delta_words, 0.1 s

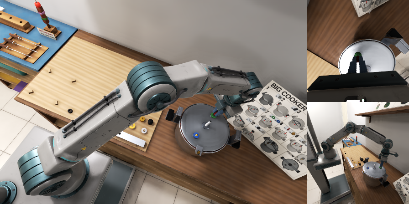R 357 653 302, 0 100 0, 38 0 -93, 7. Base. Camera 1626, 10 88 46, 99 -11 0

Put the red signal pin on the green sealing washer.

R down 5 close 7
